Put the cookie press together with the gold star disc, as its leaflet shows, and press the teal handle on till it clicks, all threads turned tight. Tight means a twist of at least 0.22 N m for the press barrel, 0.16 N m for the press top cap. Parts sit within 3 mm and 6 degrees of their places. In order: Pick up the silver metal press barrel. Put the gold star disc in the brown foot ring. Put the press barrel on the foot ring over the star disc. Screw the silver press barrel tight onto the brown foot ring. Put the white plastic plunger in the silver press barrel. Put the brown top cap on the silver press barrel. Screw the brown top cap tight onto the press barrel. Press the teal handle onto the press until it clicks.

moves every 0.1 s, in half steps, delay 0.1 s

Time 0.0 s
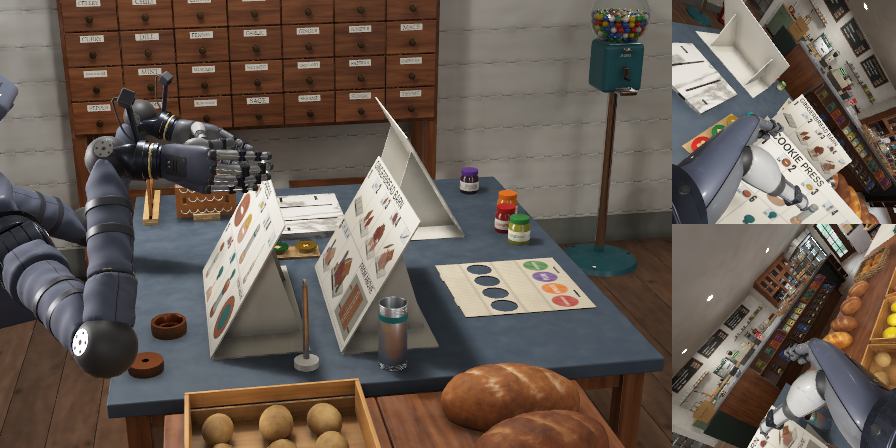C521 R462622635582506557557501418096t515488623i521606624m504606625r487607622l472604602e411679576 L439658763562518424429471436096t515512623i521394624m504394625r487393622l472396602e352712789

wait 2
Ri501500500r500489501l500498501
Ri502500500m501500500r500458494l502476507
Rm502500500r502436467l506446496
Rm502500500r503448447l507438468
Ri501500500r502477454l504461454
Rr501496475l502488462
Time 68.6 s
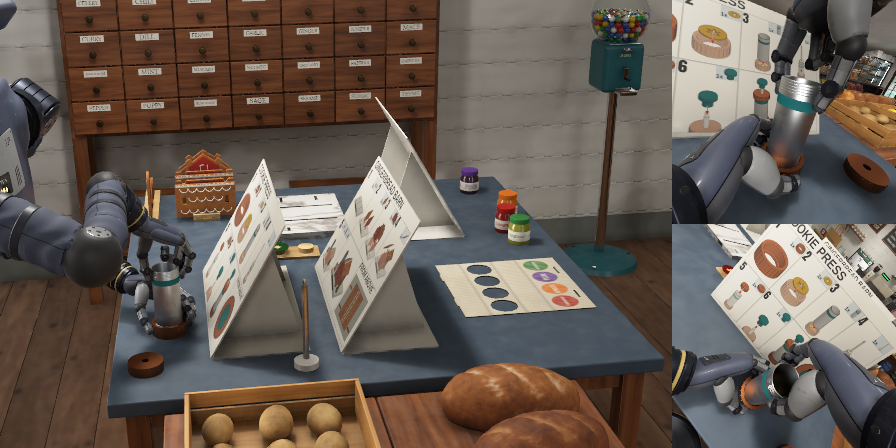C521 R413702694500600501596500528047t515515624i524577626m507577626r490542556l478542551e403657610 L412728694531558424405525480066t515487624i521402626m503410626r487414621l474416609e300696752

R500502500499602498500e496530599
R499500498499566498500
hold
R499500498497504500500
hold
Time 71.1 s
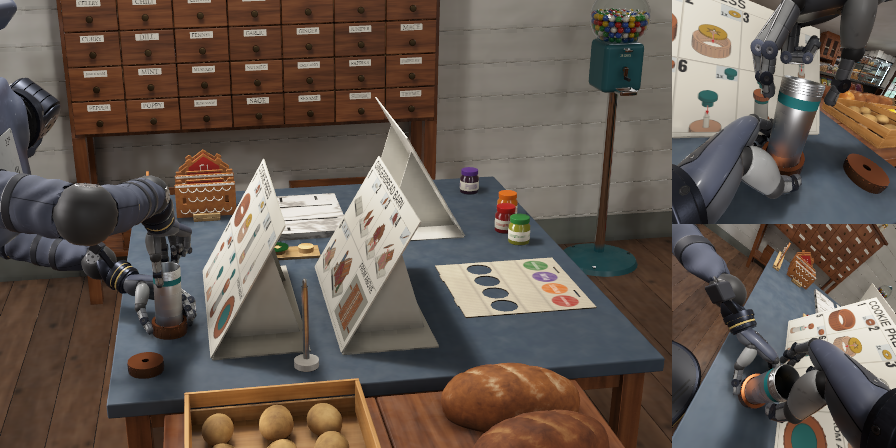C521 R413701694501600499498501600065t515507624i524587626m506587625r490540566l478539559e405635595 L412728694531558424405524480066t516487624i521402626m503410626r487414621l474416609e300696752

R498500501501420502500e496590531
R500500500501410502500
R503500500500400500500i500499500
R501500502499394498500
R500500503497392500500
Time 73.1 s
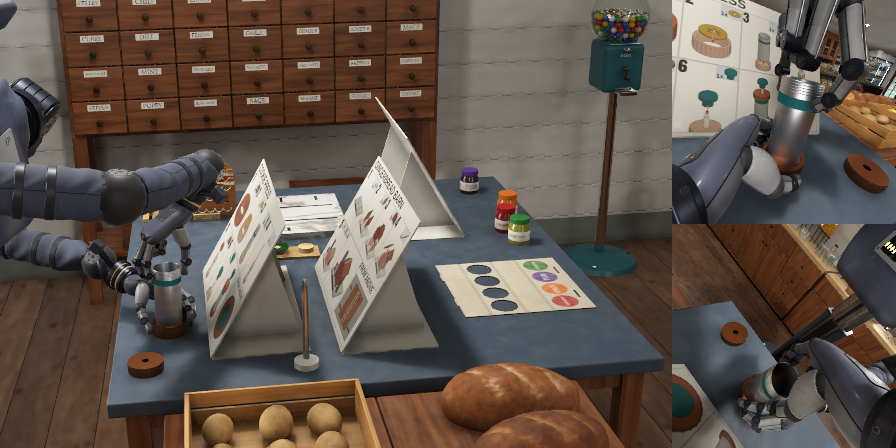C521 R414701694500600500413500450053t515513624i524582626m506580625r490540566l478539559e407642639 L412728694531558424405524480066t517487624i521402626m503410626r487414621l474416609e300696752

Rt500504500i500495500m500501500
Rt500499500i500495500m500501500
R502500499t499500500i500499500m500499500
Rt501515498i499493499m500491499r500500499l501500499
R500502500500530500500t502530493i499487497m499485496r500500497l501500497
R499504498500576500500t503538489i498482496m499482494e505516448
R499504496502606499500i498482496r500500497
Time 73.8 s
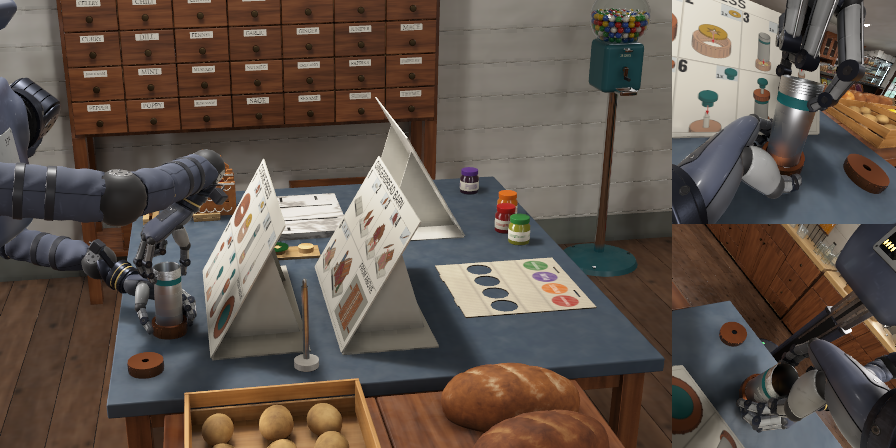C521 R414702695500600500410500457047t515516624i524578626m506577625r490540565l479539558e407643638 L412728694531558424405524480066t517487624i521402626m503410626r487414621l474416609e300696752

R498504497502616499500t504537489i498480496m500480494r500500497l500500498
R497504500503618500500l500500498e495522390
R497504500503618500500r500500497l500501498
R499504498501618502500r500500497l501501498
R500506500503616500500e480498399
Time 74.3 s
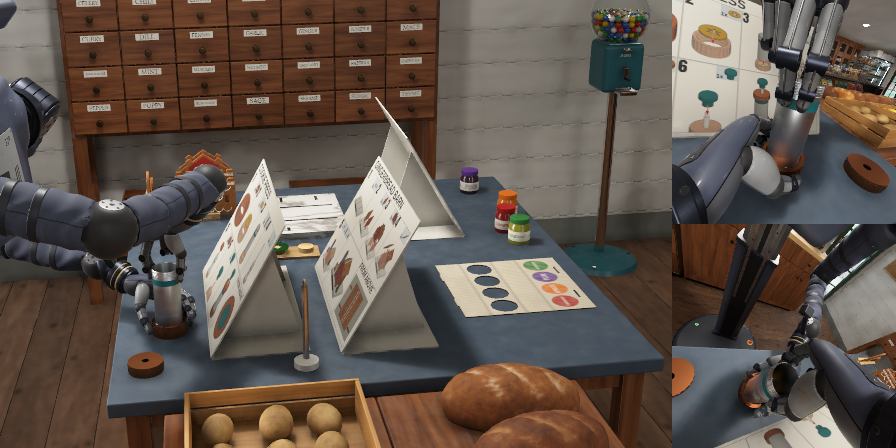C521 R413702694501600499423501563046t514516624i524577625m506577625r491540560l479540554e406648607 L412728694531558424405525480066t516487624i521402626m503410626r487414621l474416609e300696752

R498506501503606500500r500501498l500501498
R497506500503592500500
R498506501503584500500
R500506500503582500500t505538488r499501499l500501499e488502471
R499506498502580499500
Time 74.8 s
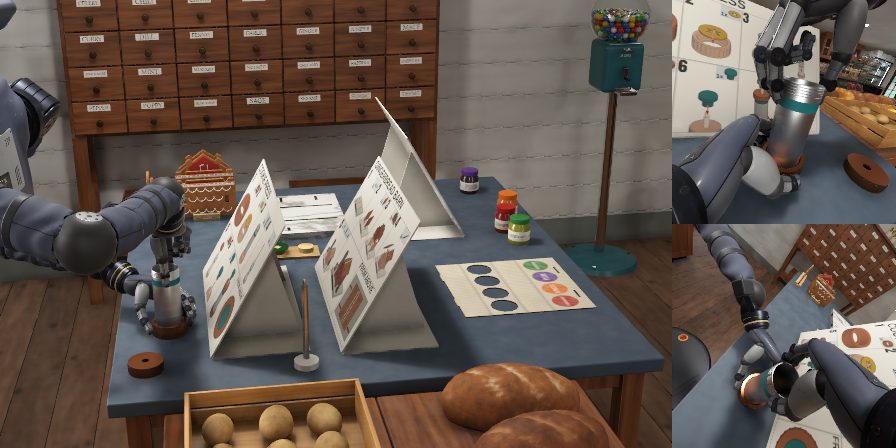C521 R413702694500600499493501600046t514516624i524577625m506577625r491541558l479541552e403644594 L412728694531558424405525480066t515487624i521402626m503410626r487414621l474416609e300696752

R497506500502578499500
R498506501502584499500r500501499l500500499
R501506502502594499500
R501506502502598499500
R501506502500594497500
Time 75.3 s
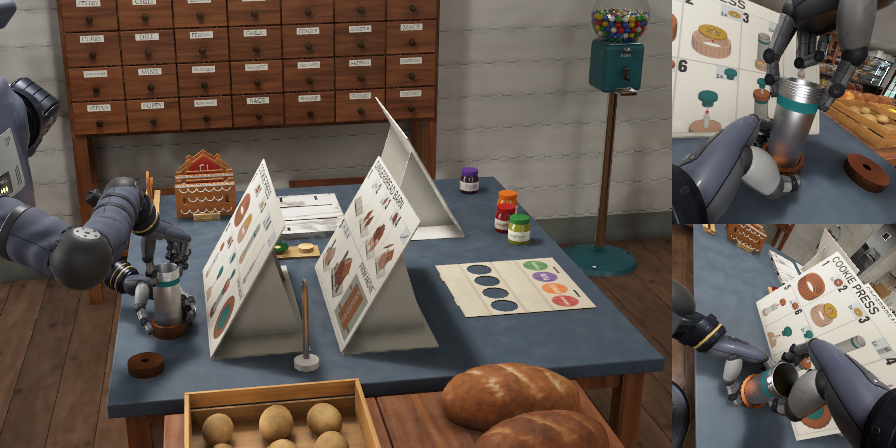C521 R413702694499600499564501577046t515517624i524577625m506577625r490542556l478542551e401652595 L412728694531558424405525480066t515487624i521402626m503410626r487414621l474416609e300696752

R501506502500586497500
R501506502500572497500
R500506500500560497500e500526558
R500506500499550498500t508537489r500501500
R500506500499536498500t511537489
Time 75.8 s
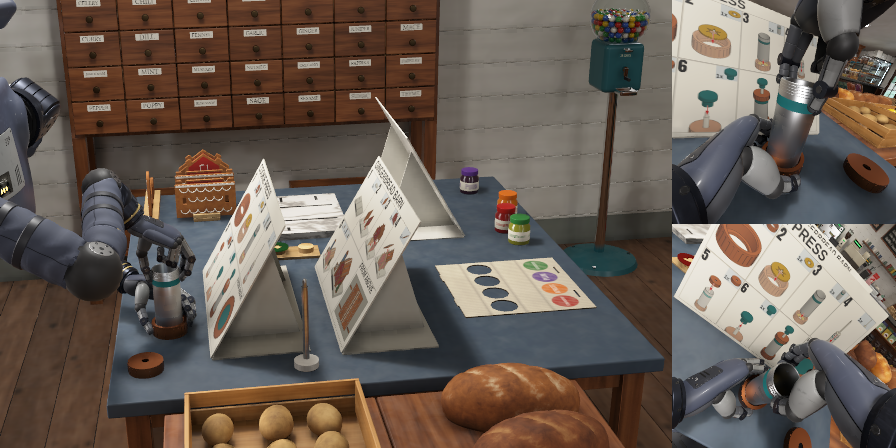C521 R413702694500600501599500516045t511517624i525576625m507577625r490542556l478542551e401663610 L412728694531558424405525480066t515487624i521402626m503409626r487413621l474416609e300696752

R502506499499520498500
Rt515537488
hold
Rt516538488
Rt510524496i497489498m499487497 Lt501484498m500511499r500504500l498501500
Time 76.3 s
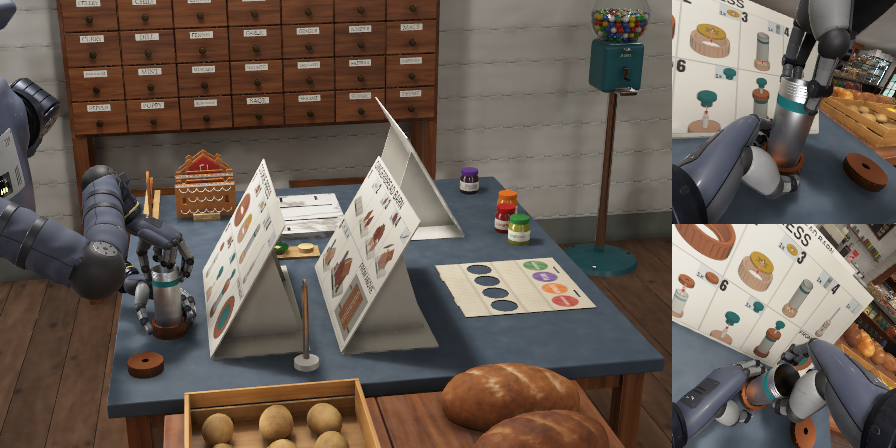C521 R413702695500600501600500500045t509517624i525576625m507578625r490543556l478542551e401665615 L412728693530558424405524481066t514487624i521402626m504409626r487413621l474416609e300697752

R502506499499506498500t501504500i499498500m500498500 Lt500497500m500502500r500501500l499500500
Rt499499500i500501500m500501500 Lt500501500i500499500m500499500r500499500l500499500
Rt500498500i500503500m500502500 Lt500502500i500497500m500498500r500497500l500497500
R499504498t501497500i500504500m500503500 Lt500503500i500496500m500496500r500496500l500496500
R499502498498502501500t502494500i500506500m500506500r500499501l500499501 Lt500508500i500495499m500494500r500493500l500495500
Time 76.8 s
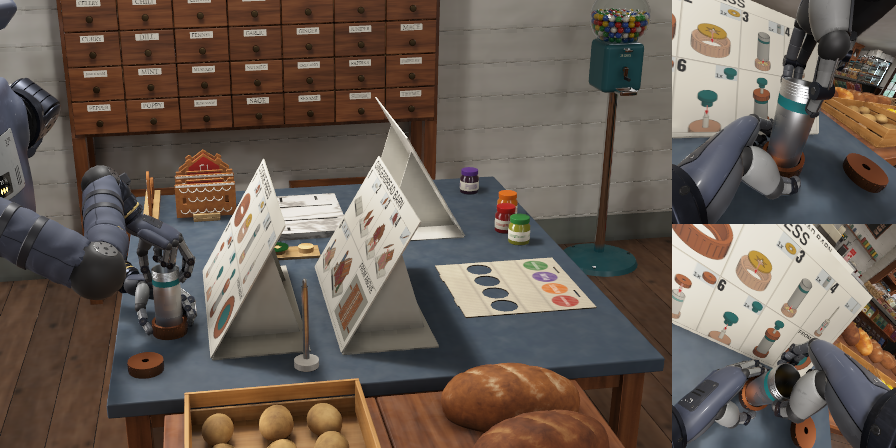C521 R413703695500600500600500498050t508514624i525578626m507580626r490543556l478542551e400666616 L412728694530557424405524480071t514489624i521400626m504407626r486411621l474414609e300697752

Rt504489500i499511500m500512500r500500503 Lt501515499r501495500l499493499
Rt505492501i499508500m499508500r500498506l500499504 Lt501515499m500500499
R500492500m499503500r500499504l501499503 L500496500500500503500t500512499i500501500m500504499l499495498
R500476500500498500500t503500500r500497504l501499506 L502486499499496506500t499507499i500503500l499497499
R503460488506498498500t502501500r500498504 L503476500496492508500t499501500i500505500e484498454
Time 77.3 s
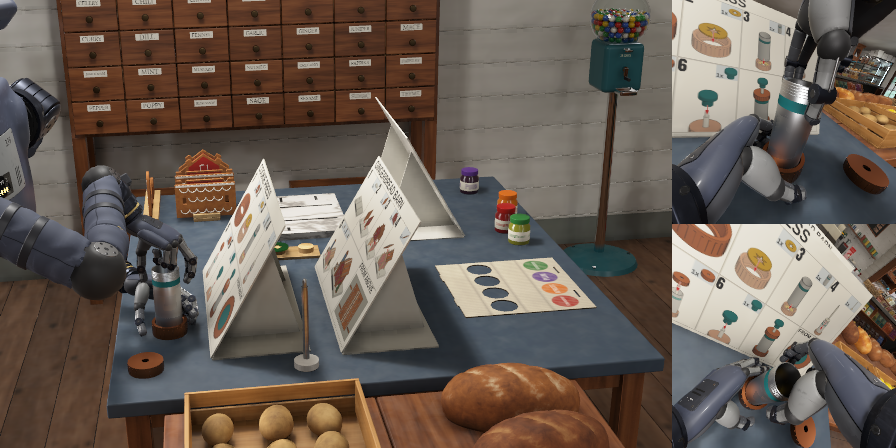C521 R413703694500600500600500497070t513504624i524588626m507590626r490541561l478540554e400665616 L412728694530558424405523480089t516504624i521396625m504404626r487406622l473407608e300697751

R508454458519500498500l500499504 L503470500496492511500t500496501i500505500e488498459
R522458427530502499500l500500502 L501470502496492511500t500494501i500506500e491500466
R549466406538504501500r500501501 L503472500496492511500e494500466
R573474398540504499500r500501501 L503478500497494510500e495500471
R587482400539504498500 L503488500498496504500e499500483
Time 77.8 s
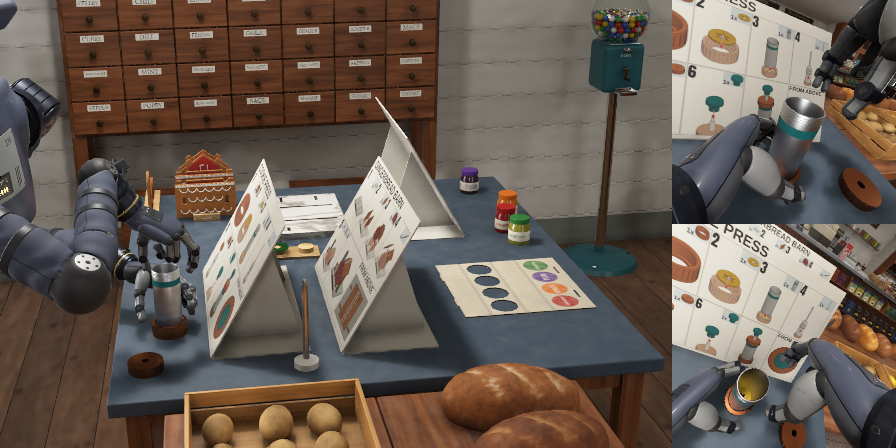C521 R419692682501598519600500496069t515505624i524588626m506589626r490539565l479539559e396664595 L412721694530557424405513472081t515502624i521405625m504406625r487406622l473404607e297696740

R593486408539504498500 Le499500496
R598490414539504498500
R602492416538504496500
R606496418538506496500e454492454
R609498425539506498500e475492474
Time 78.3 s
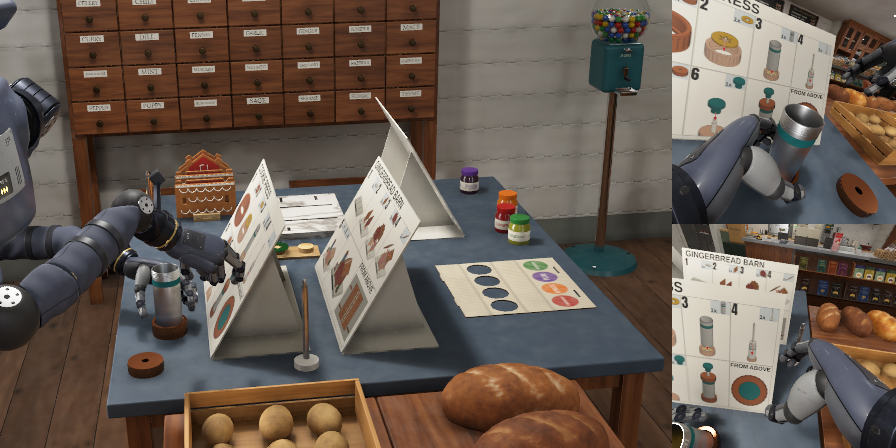C521 R444688659504586551600500493069t515505624i524588626m506589626r490540566l479539559e377662567 L413719694531557424405511470080t515501624i521406625m504406625r487406622l473404607e296696738

R614502434540504497500e492500493
R614506447542506495500e509508511
R608512467541506494500
R591514490536506495500
R561516513526504498500
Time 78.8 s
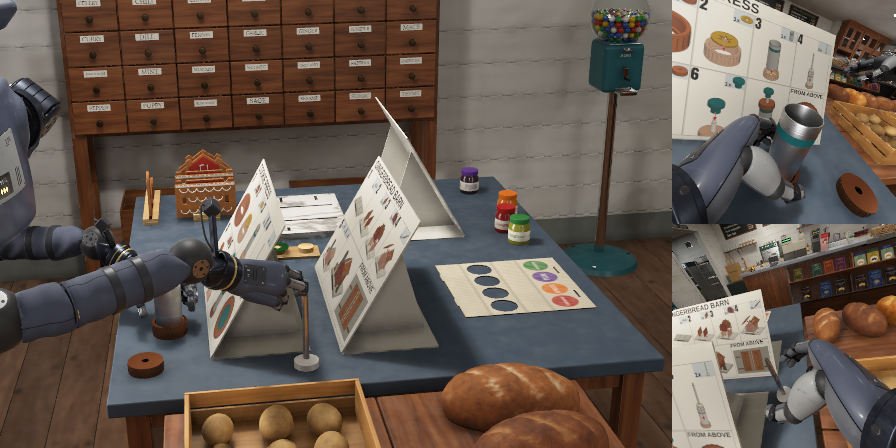C521 R473687644509561578599500489069t515505624i524588626m506589626r490540566l479539559e376662566 L413719694531557424405511470080t515501624i521406625m504406625r487406622l473404607e296696738

R534514527516502498500
R514512527
R503510518
R501504507
hold
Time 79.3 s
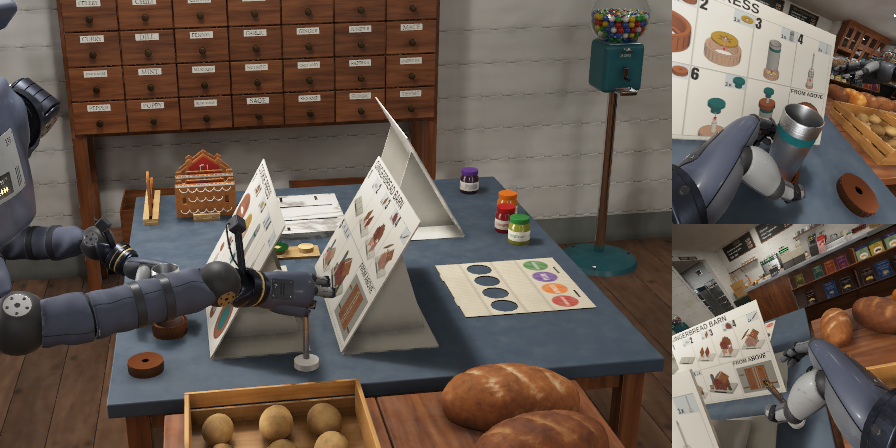C521 R482690647512550586599499487069t515505624i524588626m506589626r490540566l479539559e381667573 L413719694531557424405511470080t515501624i521406625m504406625r487406622l473404607e296696738

hold
R500500503
hold
hold
R498500501
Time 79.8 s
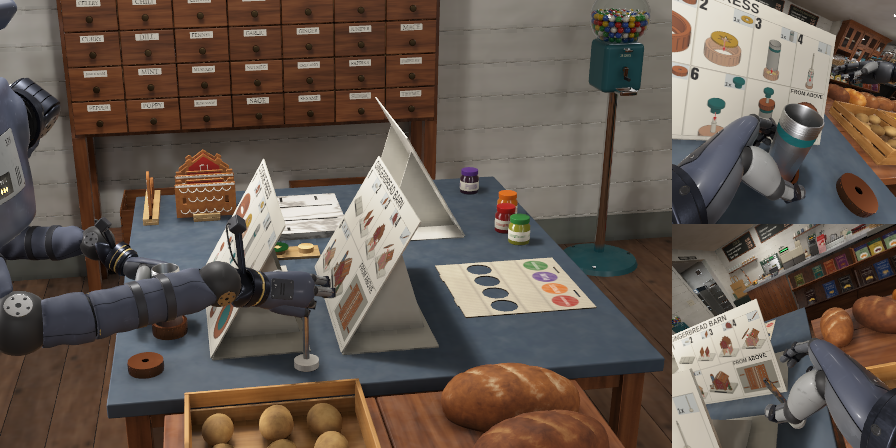C521 R482690648512550586599499486069t515505624i524588626m506589626r490540566l479539559e381667574 L413719694531557424405511470080t515501624i521406625m504406625r487406622l473404607e297696738

hold
hold
R502510509501502502500t500502500i499498500m500498500 L500498500t500497500i500504500m500502500r500503500l500502501e503502508
R501520517t500511500i499490500m500489500 L501498502t500495500i500506500m500505500r500505500l500504502e504502512
R501522524t500512500i500489500m500488500 Li500506500r500505500e505502509
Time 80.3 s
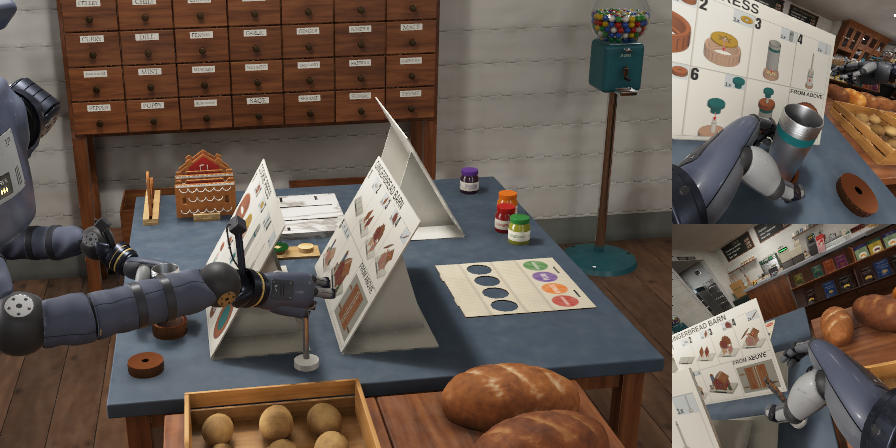C521 R482692649512550586599500486067t515506624i524587626m506588626r490540566l479539559e381668574 L413719694531557424405511470077t516500624i521408625m504407625r487407621l473405607e297696739

R504518525t500511500i500489500m500488500 Lt499495500i500506500m500505500r500505500l500504502
R504516525t500509500i500495500 Lt499495500i500506500m500505500r500505500l500506501
R503512520t500502500i500494500m500494500 Lt500495500i500506500m500505500r500505500l500506501
R501508512t500503500 Lt500495500i500506500m500505500r500505500l500503500
Rt500500499i500498499m500498499 Lt500496500i500505500m500505500r500505500l499499499
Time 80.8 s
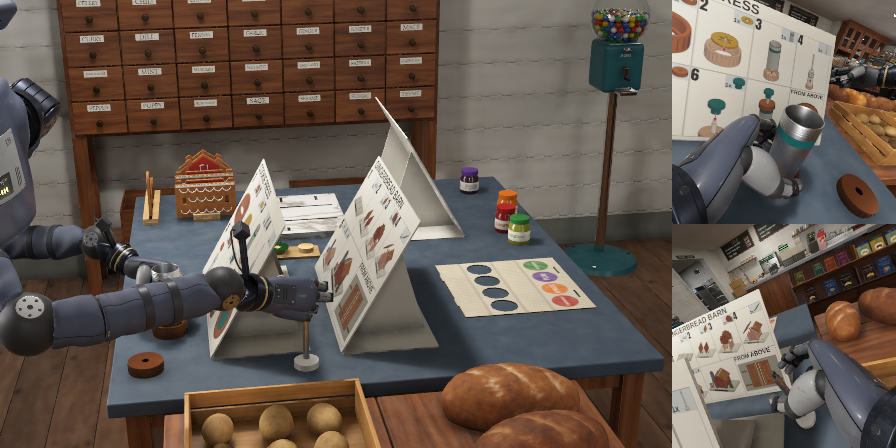C521 R483696655512550586599500486038t515519625i524573626m506572626r490540566l479539559e383670579 L413719694531557424405511470060t515492624i521418625m504416625r487416621l474417611e297697740

Rt501509498i500496499m500495498r500500499l500500499 Lt500496500i500505500m500505500r500505500l499497498
Rt500502500i500498500m500499500r499500500l500499500 Lt500496500i500505500m500505500r500505500l499497498
Rt501508499i500495500m500496499r500500499l500500499 Lt500496500i500500501m500505500r500505500l499496498
Rt500498501i500501501m500503501r500500501l500500501 Lt500496500i500499500m500505500r500505500l499496498
R499498498i500502500 Lt500499500i500501500m500501500r500505500l499492498
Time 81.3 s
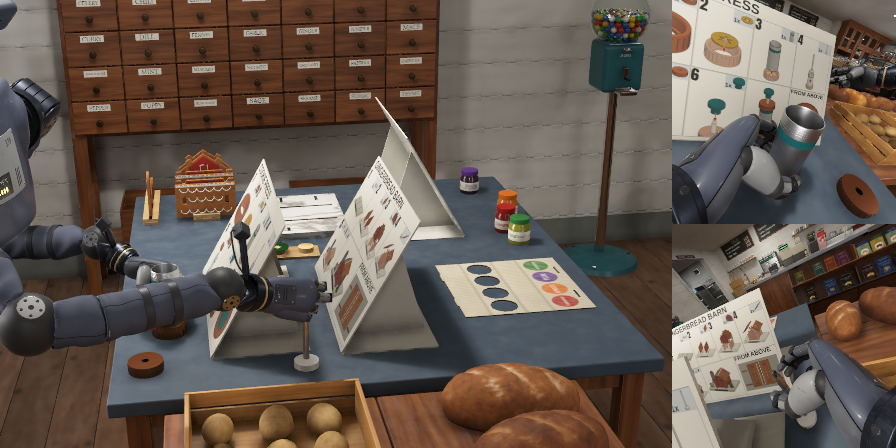C521 R483696655512550586599500486028t516526624i524569625m506568625r490540565l478539559e383671579 L413719694531557424405511470051t515487624i521421626m504422626r487422622l474418611e297697740

R500498497t499496501 Lt500492499i500505499m500502499
Rm500501500 Lt501484498i500509499m500504499
Lt501478496i500512498m500506498l500498499
L500498500r500503499
Lt501478496i499513498m500508498l500501500
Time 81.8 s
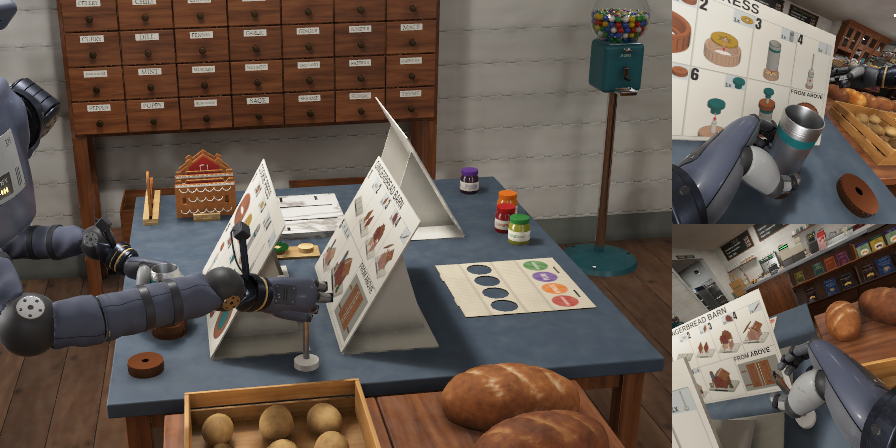C521 R483696655512550586599500486034t515522624i524571625m506571625r490540566l478539560e383670579 L413719694531557424405511471048t515485624i521422625m504422625r487426622l473411609e297697740

Rt500506500i500496500m500495500 Ll500502501
hold
Ri500495500m500495500
Rt500505500i500495500m500495500 Ll500499500
Rt500504500i500495500m500495500
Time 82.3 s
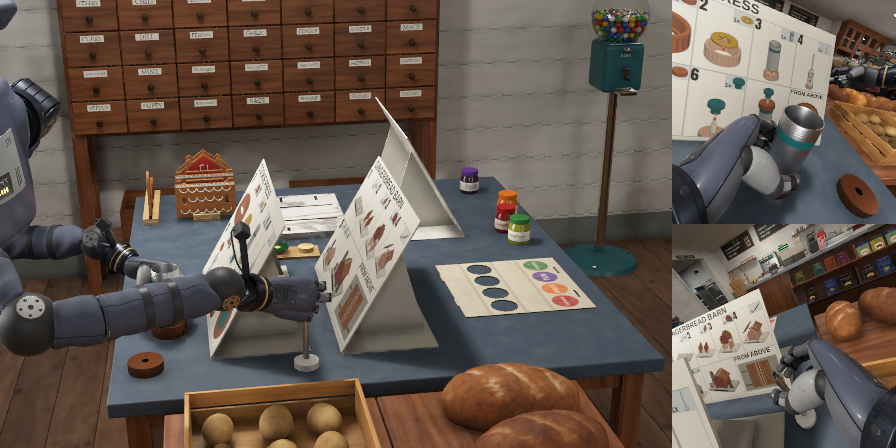C521 R483696655512550586599500486024t515528625i524567625m506566625r490540566l478539560e383670579 L413719694531557424405511470047t515485624i520423625m504422625r487426621l473412610e297697740

Rt500504500i500495500m500495500
Rt500505500i500495500m500495500
Rt500505500i500495500m500495500
Rt500505500i500495500m500495500
Rt500505500i500495500m500495500
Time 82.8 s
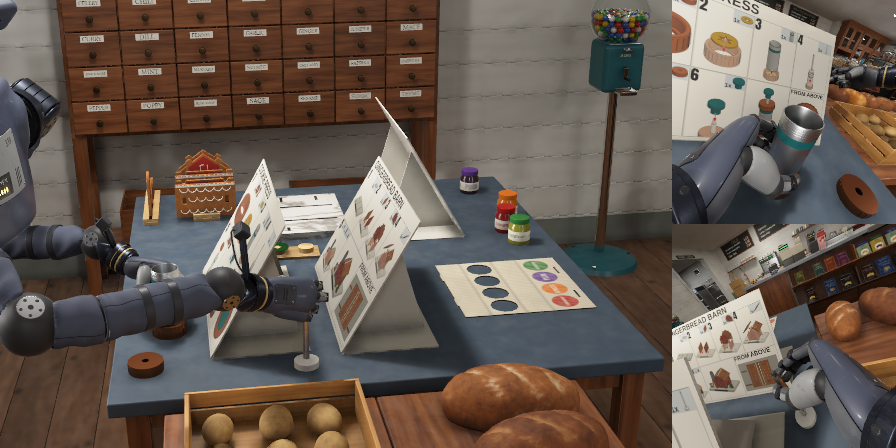C521 R483696655512550586599500486009t515534625i524559626m506558626r490540566l478539560e383670579 L413719694531557424405511470047t515485624i520423625m504423625r487426621l473412610e297697740

Rt500500499m500500499 L500500500
Rt500506498i499498499m500498498r500500499
Rt501511496i499497498m500496497r500500497l501500498
Rt501514496i499496498m500494498
R500492500i499495498r500500497l501501497
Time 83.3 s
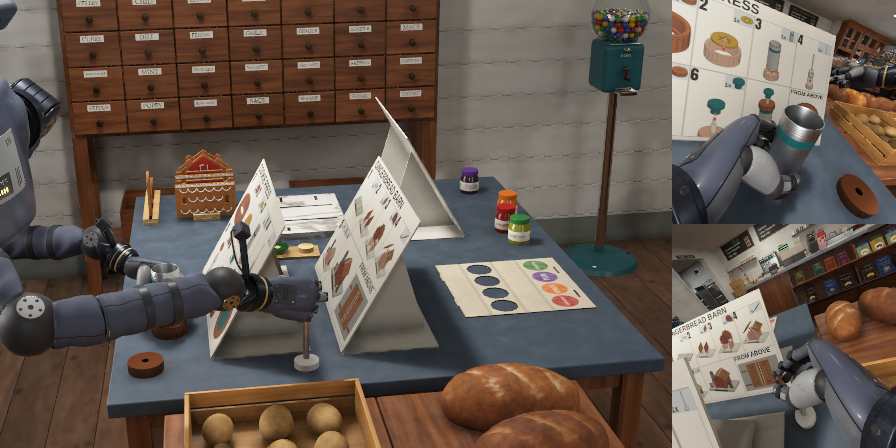C521 R483696655512550586599500486007t515535624i524558625m507557625r490540564l479539559e383670579 L413719694531557424405511470047t515485624i520423625m504423625r487426621l473412610e297697740

R499474498m499494498r500500497
R494454492r500500497l501500498
R485438484500498500500r500500497l500500498
R473422475500494500500e488462459
R459406473499492498500r500500497l500500498
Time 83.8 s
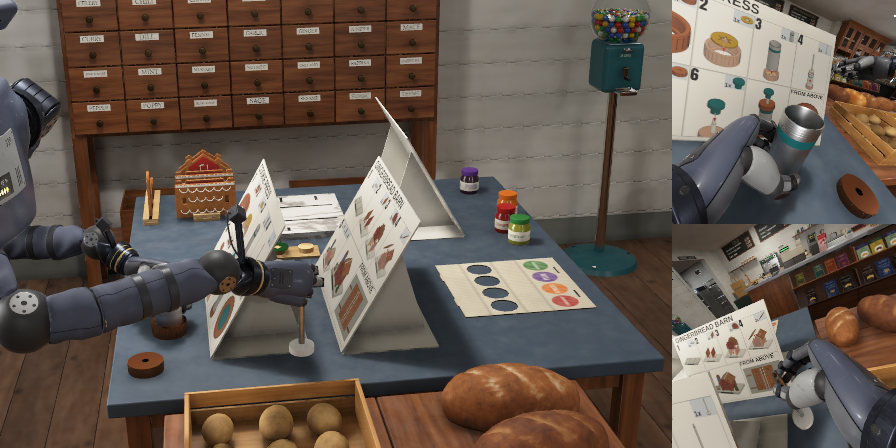C521 R481685653512550586599500487007t515536624i524558625m506557625r490540560l479540555e382667575 L413719694531557424405511470047t515485624i520423625m504423625r487426621l473412610e297697740

R444402477497490500500
R432406487498486501500r500501498l500501498
R422412500498484501500
R410422512498484501500 Lt500478496i500512498
R403434522498482501500r499501499l500501498e473468465
